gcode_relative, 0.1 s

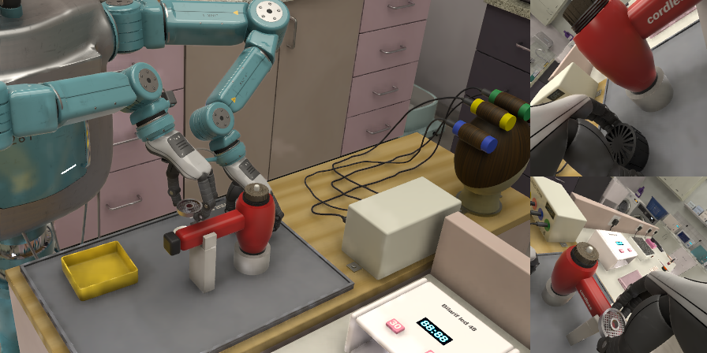R 473 84 173, 1 0 -100, 99 14 1, 38, tips 15 19 124, 21 73 125, 4 72 125. L 452 266 31, 0 0 -100, -96 -27 0, 66, tips 15 -6 124, 21 -88 125, 4 -87 125. Base. Camera 1184 -571 855, -54 65 -54, 74 67 7

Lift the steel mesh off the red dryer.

T1 G91 G1 X-0.4 Y0.1 Z-4.7 A0.0 B0.0 C0.0 S23.3
T1 M100 (thumb) -1.0 0.9 -0.6
T1 M100 (index) 0.5 0.9 0.4
T2 G91 G1 X0.0 Y0.0 Z0.0 A0.0 B0.0 C0.0 S66.6
